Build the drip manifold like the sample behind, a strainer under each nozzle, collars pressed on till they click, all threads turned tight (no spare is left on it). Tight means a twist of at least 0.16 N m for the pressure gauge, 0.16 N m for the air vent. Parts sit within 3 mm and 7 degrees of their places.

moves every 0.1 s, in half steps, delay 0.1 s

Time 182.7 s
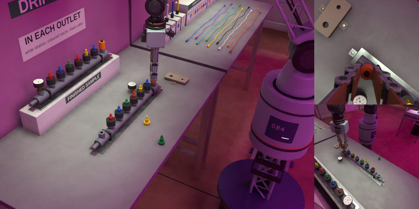C535 R505697595500600500505500400027e570515583

R502500500500502500513
hold
hold
hold
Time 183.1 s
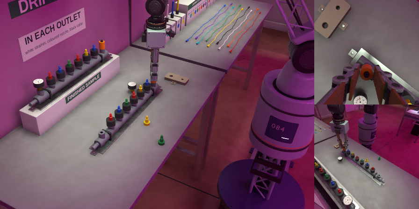C535 R505697595500600500504500400040e570514583

hold
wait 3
R500502500
hold
R500502500
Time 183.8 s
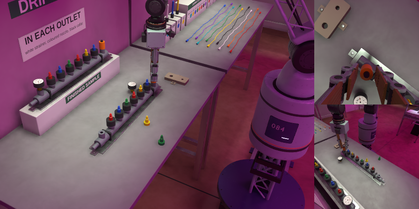C535 R505698595500600500504500400040e570515583

hold
hold
R496478500
R488456501500496500515
R464448498500488500500
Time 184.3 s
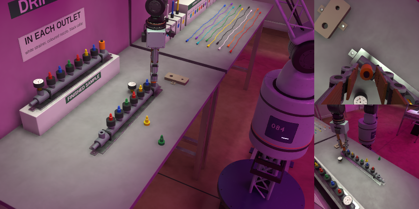C535 R505694595500600500504500400040e573513582

R434460498500478500500
R416488499500472498500
R414518499500470500500
R422550499500474500500
